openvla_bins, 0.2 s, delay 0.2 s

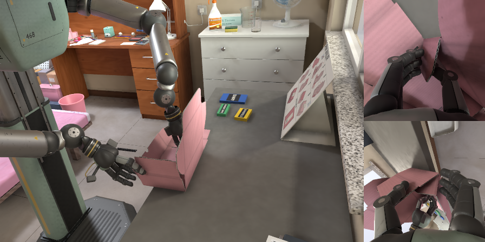R -149 173 974, 81 54 23, -48 37 80, 66, tips 0 -43 145, 23 41 147, 0 41 147, -23 41 147. L 35 111 1126, 41 84 36, 42 18 -89, 0, tips 0 5 143, 23 -8 146, 0 -11 145, -23 -13 141. Base. Camera 1439, -10 -86 -49

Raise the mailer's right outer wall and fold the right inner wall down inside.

133 122 128 122 136 119 133 128 128 128 128 128 128 128 128 128 128 128 128 128 128 128 128 128 128 0 128 128 128 128 128 128 128 128 128 128 128 128 128 128 128
